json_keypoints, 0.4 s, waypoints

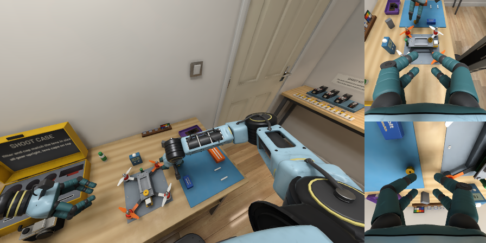R 447 -123 883, 34 -2 -94, 9 100 1, 32, tips 19 -24 131, 19 24 131, -19 24 131, -19 -24 131. L 394 193 989, -2 -79 -62, -100 2 0, 26, tips 19 21 131, 19 -21 131, -19 -21 131, -19 21 131. Base. Camera 129 -35 1455, 67 -32 -67, -42 -91 0
{"right": {"points": [406.3, -120.3, 995.9, 444.7, -148.5, 882.8, 449.5, -97.0, 883.4], "thumb": [18.5, -23.7, 131.2], "index": [18.6, 24.3, 131.2], "middle": [-18.6, 23.7, 130.6], "ring": [-18.6, -23.9, 131.1]}, "left": {"points": [396.2, 287.4, 1062.9, 371.6, 193.6, 988.7, 417.2, 192.7, 988.7], "thumb": [18.6, 20.9, 131.2], "index": [18.6, -20.9, 131.1], "middle": [-18.6, -21.1, 131.4], "ring": [-18.6, 21.1, 131.1]}, "base": [0.0, 0.0, 0.000]}

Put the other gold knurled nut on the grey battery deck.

{"right": {"points": [417.7, -167.2, 972.6, 466.2, -192.2, 862.6, 466.3, -140.9, 863.0], "index": [18.6, 24.4, 131.5], "middle": [-18.6, 23.3, 130.6], "ring": [-18.6, -23.5, 131.5]}, "left": {"points": [396.2, 286.9, 1063.0, 371.7, 193.1, 988.7, 417.1, 192.2, 988.8], "thumb": [18.6, 21.0, 131.3], "index": [18.6, -20.6, 131.4], "middle": [-18.6, -21.7, 131.2], "ring": [-18.6, 21.6, 131.5]}, "base": [-0.1, 0.0, 0.000]}
